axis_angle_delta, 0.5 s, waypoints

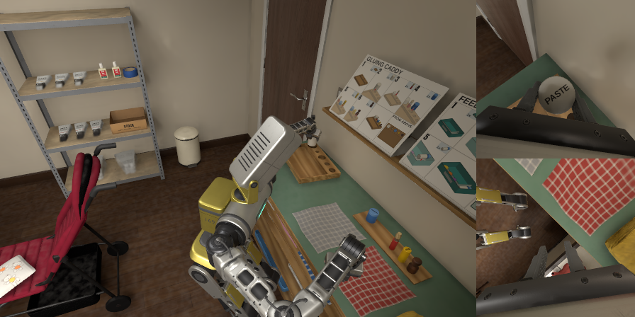R 429 -77 172, -3 15 -99, 98 18 0, 34. L 148 905 102, 10 60 -79, 99 -17 0, 55. Base. Camera 328 -710 1093, -32 73 -60, 91 41 0

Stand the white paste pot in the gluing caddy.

right position: 0.0 0.0 0.0
left position: 0.8 0.4 -1.3; rotation: 0.69 0.17 -0.70 0.1; gripper: 5.1
base: 0.0 0.0 0.0
